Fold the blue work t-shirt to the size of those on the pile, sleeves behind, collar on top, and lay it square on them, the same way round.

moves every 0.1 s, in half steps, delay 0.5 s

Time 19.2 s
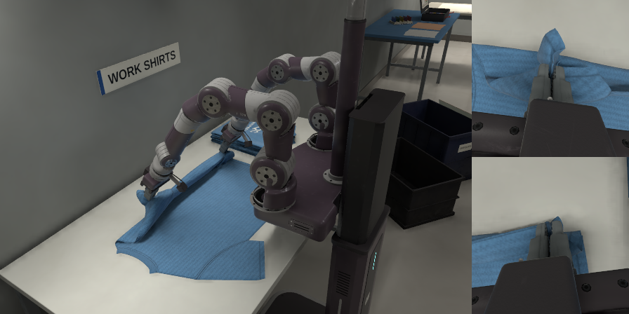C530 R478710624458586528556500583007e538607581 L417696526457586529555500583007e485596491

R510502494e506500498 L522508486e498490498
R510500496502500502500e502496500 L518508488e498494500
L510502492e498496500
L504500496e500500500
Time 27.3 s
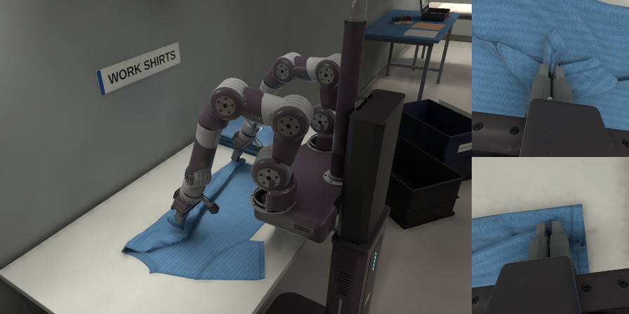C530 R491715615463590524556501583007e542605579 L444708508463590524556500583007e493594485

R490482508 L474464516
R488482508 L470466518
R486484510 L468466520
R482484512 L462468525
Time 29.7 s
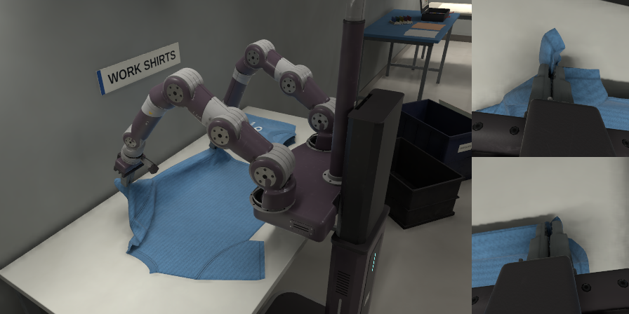C530 R467708630464590524556500583007e518597595 L394692540465591523556500583007e462592504

R484514516 L468536520
R490520510 L474540518
R492518506 L478538516
R494518506 L482538512
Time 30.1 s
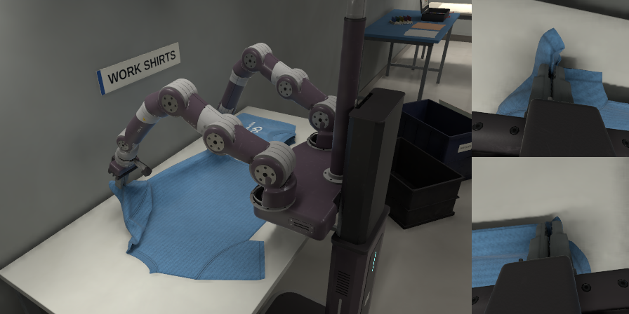C530 R464710632464590524556500583007e515601596 L388697544465591523556500583007e456601507

R494516504 L484536510
R496514504 L486534508
R498512502 L490530506
R498512502 L494526504
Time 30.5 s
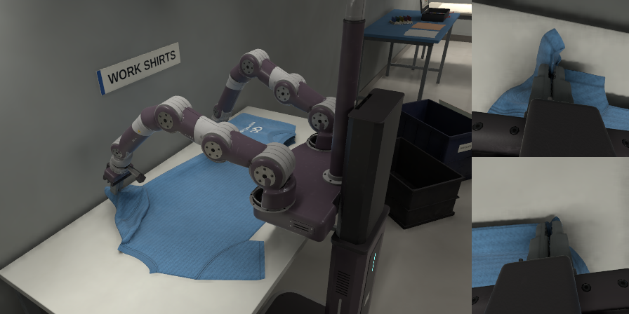C530 R459715635464590524556500583007e514606598 L379707550465591523556500583007e451614510

R500510502 L496522502
R502508502 L496518500
R502504500 L498512500
hold
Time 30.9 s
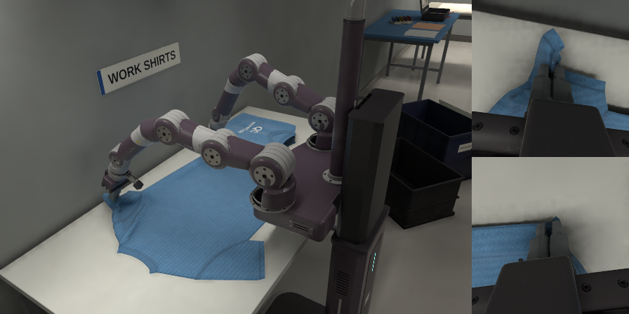C530 R458719636465591524556500583007e512611599 L376716552465591523556500583007e449626512

hold
R504498500500500498500
L502498498
hold
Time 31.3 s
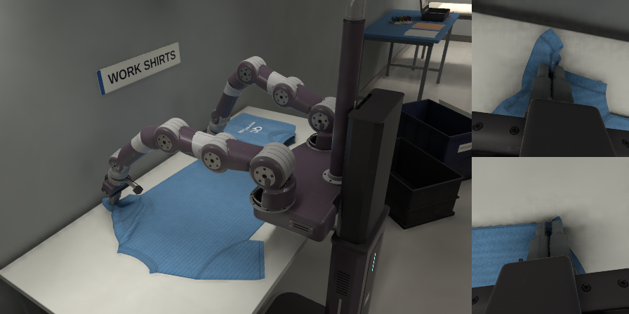C530 R457722637465590524556500583007e511613599 L374721553465591523556500583007e448633512

hold
hold
R504502500 L502502498
R504508500500498502500 L502506498
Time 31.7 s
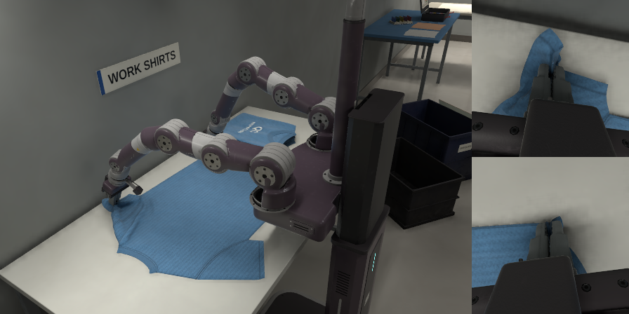C530 R457722636465591524556500583007e511613599 L374721553465591524556500583007e448633512

R502508500 L502508498500498500500
R504504500
R504502498 L502502498
R504502498
hold
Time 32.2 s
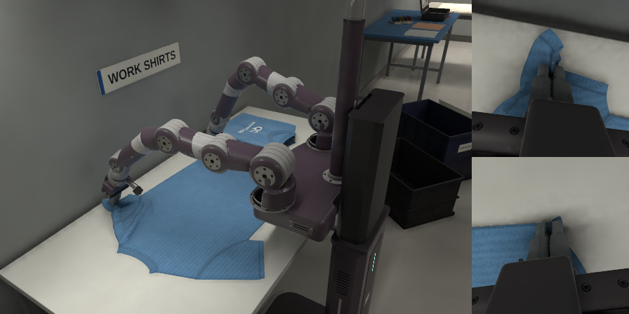C530 R457722636465591524556500583007e511614599 L374722553465591524556500583007e448634512

hold
R504502500 L502502498
hold
hold
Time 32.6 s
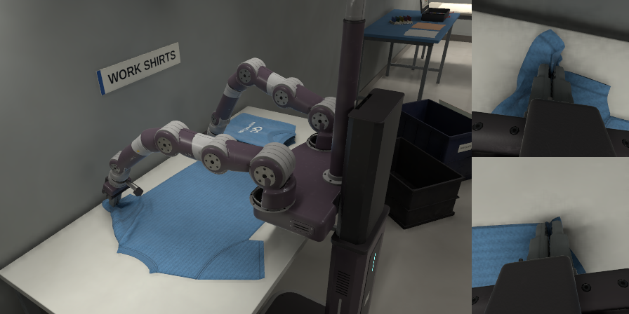C530 R457723637464590523555500583007e511615600 L374723553465591523555500583006e448635512

hold
R502498500
hold
hold
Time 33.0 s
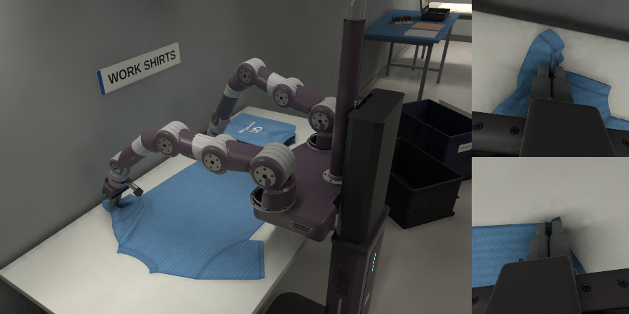C530 R457723637464590523555500584007e511615600 L374723553465591523555500584006e448635512

hold
hold
hold
hold
hold
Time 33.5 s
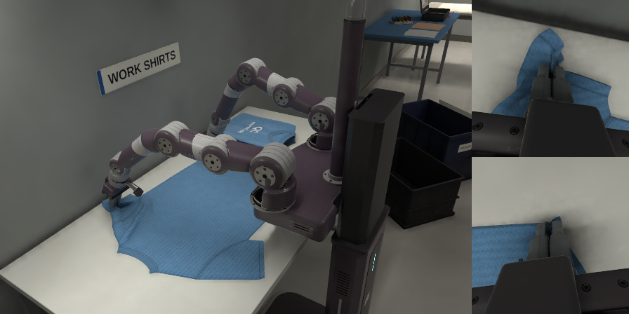C530 R457723637464591523555500583007e511615600 L374723553465591523555500584006e448635512

R502498500500500500540 L502500498500500500540
R502498500500500500540 L502500498500500500540
R502500500500500500540 L502500498500500500540
R504500498500500500525 L502500500500500500520
hold
L504500498
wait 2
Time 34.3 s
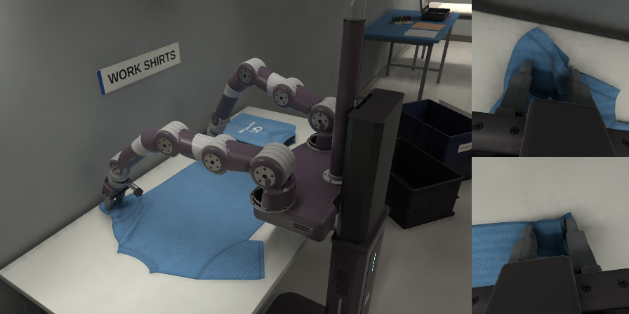C530 R457723637465591523555500584039e511615600 L374723553465591523555500584044e448635512

hold
hold
hold
hold
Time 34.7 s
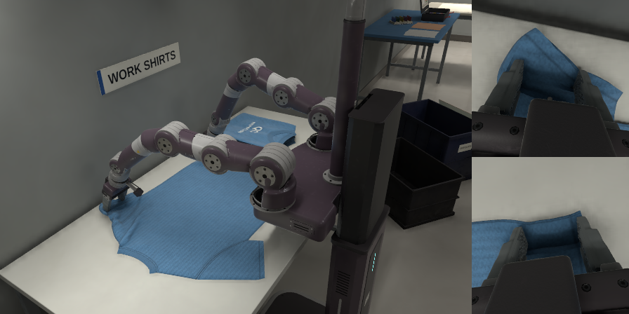C530 R457723637465591523555500584064e511615600 L374723553465591523555500584064e448635512

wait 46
R502496500 L502496500
R504494500 L502492500
R504490498 L502486498
R504484498 L504482498
R504482498 L504480498
R504482500 L504482500
R504482500 L502480498
R504480500 L502478498
R504478498 L504478498
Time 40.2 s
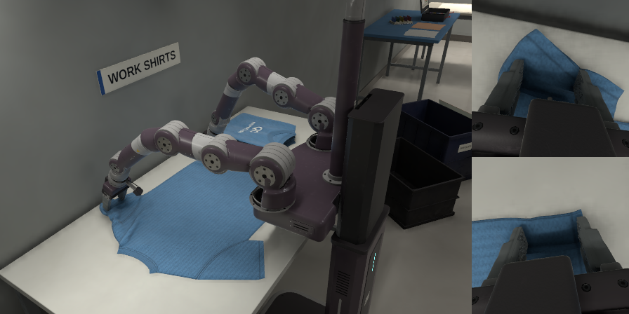C530 R457722637465591523555500584064e511614599 L374722553465591523555500584064e448634512

R504476498 L506476498498502500500
R506476498502494498500 L506476498496508500500
R506474500502488498500 L506476496492514500500
R506474500500484496500 L504474496490520502500
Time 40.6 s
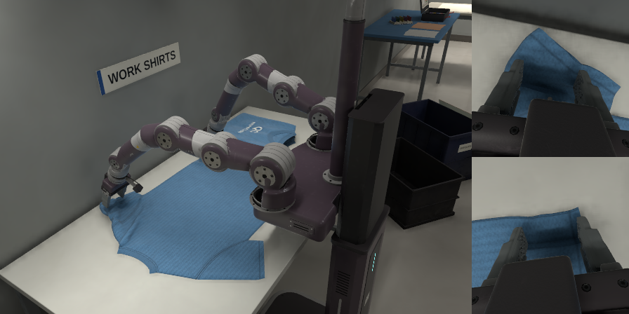C530 R457719636465591523555500583064e512611599 L374718553465591523555500584064e448631512

R506474498500482494500 L506472496488526502500
R506474498502480494500 L508474494486528500500
R508474498502478494500 L508472494484528500500
R508472498502478494500 L508472496484528502500
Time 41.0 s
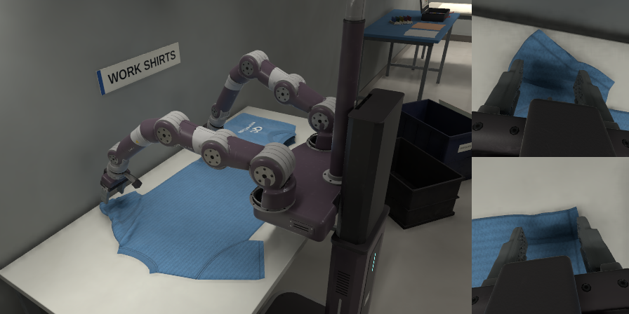C530 R458714636465591523553499584064e513607598 L375714553465591523557501582064e449626512

R508472498500478492500 L508472496484528502500
R508472496500476492500 L510472492484530500500
R510472496502476492500 L510472492484530500500
R510472498502476492500 L510472492484530502500
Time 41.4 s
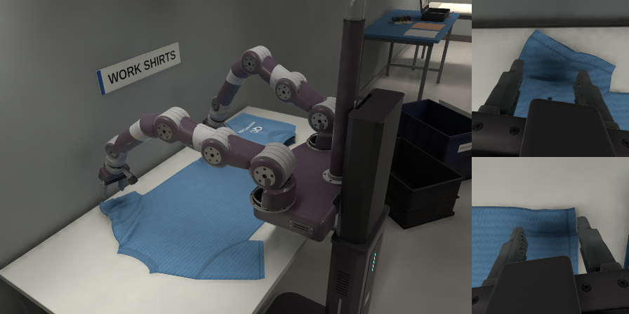C530 R459709636465592520543497590064e516603598 L376709552468592521569508572064e449623512

R510474498502476494500 L512472492484530502500
R512474498502476494500 L514474492484530500500
R512472496502476492500 L514474492484530500500
R512474496502476492500 L514474492484532502500
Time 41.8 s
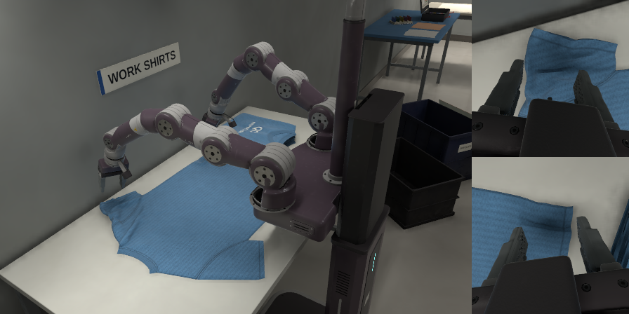C530 R460702636468594514524494597064e518599598 L377702551472595516585517550064e450621512

R512474496500476492500 L514474490482532502500
R514474496500476492500 L514476488482530500500
R514476496502476492500 L514476490484530500500
R514478496502476494500 L516476490484532500500
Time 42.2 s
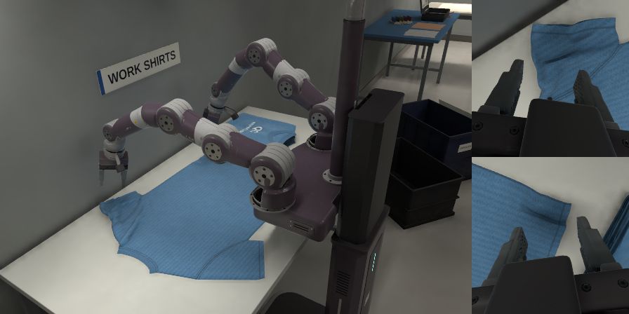C530 R462697635471595510505492600064e520596597 L379696549474596510594523527064e452617512

R514478496502476494500 L516476488484532502500
R516478496502476492500 L516478488484530502500
R516478496502476492500 L516480490484530502500
R514482496502478492500 L518480490484528500500
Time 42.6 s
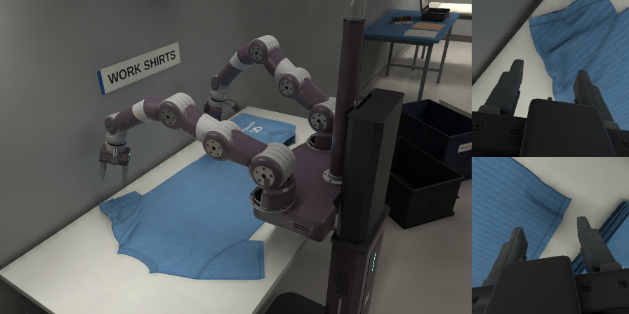C530 R465691635475597505486491599064e522594597 L382691547474597504597526500064e454613513

R516484496502478492500 L518480488484528500500
R516482496500478494500 L516482488484528502500
R516482496500478494500 L516484488486528502500
R516484496502480494500 L516484488486528500500
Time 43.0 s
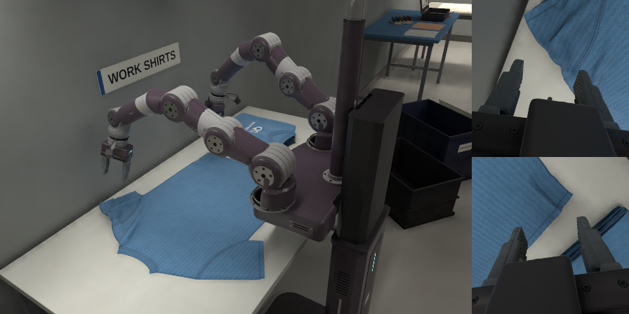C530 R468687634480598503467491594064e524591596 L385686545473596498593525473064e456607513

R514486494502480494500 L516486488486526500500
R514488494502480494500 L516488488486524500500
R514488496502482494500 L516488490486524502500
R514490496500482494500 L516490490488522502500
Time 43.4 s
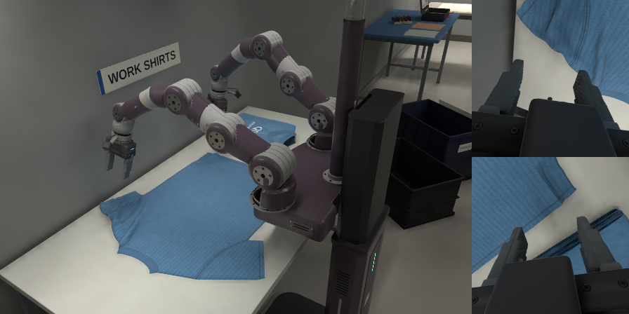C530 R471683633485599501451492587064e525590595 L388683543471595492584521450064e459602513

R514490496500482494500 L516488490488522500500
R514490496502484494500 L514490490488520500500
R512492496502486496500 L514492490490518500500
R512494496502486496500 L514492490492518500500
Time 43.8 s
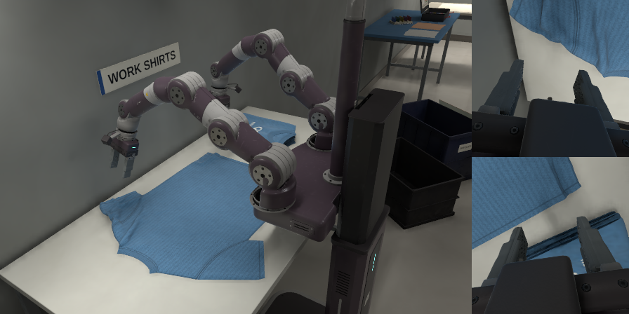C530 R474680633489599500438494579064e526588594 L391680541469594489573516434064e462597513

R512494496500486496500 L512492492492518500500
R510494496500488496500 L512494492492516502500
R510494498502490496500 L510496492492514502500
R508494498502492498500 L510496494492512500500
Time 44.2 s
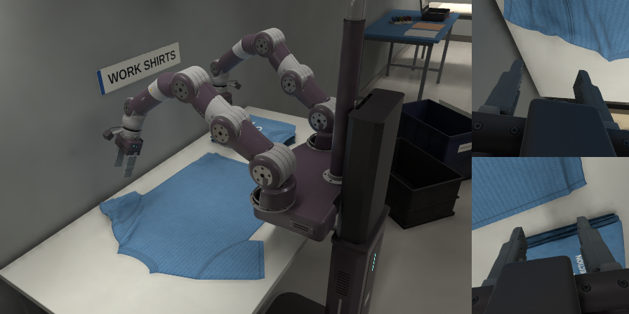C530 R477678632495600500427496568064e526587594 L394678539466593485559509419064e465593513

R508496496500492498500 L508494494494508500500
L506496496498504500500
L504498498500502500500
hold
